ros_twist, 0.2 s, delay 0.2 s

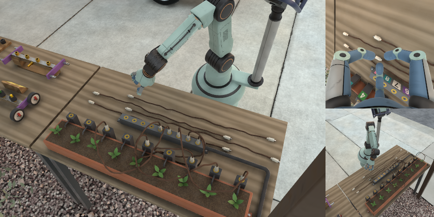R 325 -299 972, -11 -47 -87, 17 86 -49, 23, tips 0 -20 133, 17 9 132, -17 9 132. Base. Camera 1103 230 1908, -57 -30 -77, -42 90 -3

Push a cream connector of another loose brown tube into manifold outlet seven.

twist: {linear: {x: -0.003, y: -0.029, z: -0.112}, angular: {x: -0.13, y: 0.01, z: 0.16}}
gripper: {position: 0.023}
thumb: {thumb_x: 0.000, thumb_y: 0.000, thumb_z: 0.000}
index: {index_x: 0.000, index_y: 0.000, index_z: 0.000}
middle: {middle_x: 0.000, middle_y: 0.000, middle_z: 0.000}
cmd_vel: {linear: {x: 0.000, y: 0.000}, angular: {z: 0.00}}
